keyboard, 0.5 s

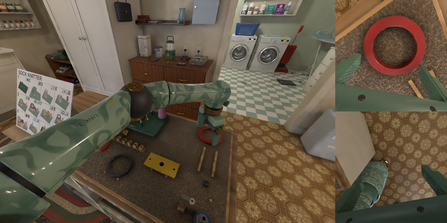R 447 237 24, 0 100 -1, 91 0 -41, 110. L 176 424 397, 0 100 0, 35 0 -94, 110. Base. Camera 469, 0 60 80, 100 0 0

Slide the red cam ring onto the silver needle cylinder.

L> d2 r2 s6 q12
